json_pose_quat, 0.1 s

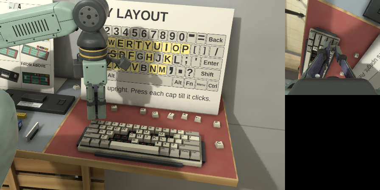R 527 -241 69, 0 0 -100, 99 14 0, 14. Camera -89 -306 474, 86 -7 -50, -6 -100 4
{"arm": {"position": [0.527, -0.241, 0.069], "rotation": [0.000, -0.656, -0.755, -0.002], "gripper": 0.014}}

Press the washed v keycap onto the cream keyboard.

{"arm": {"position": [0.502, -0.268, 0.069], "rotation": [0.001, -0.477, -0.879, -0.002], "gripper": 0.000}}
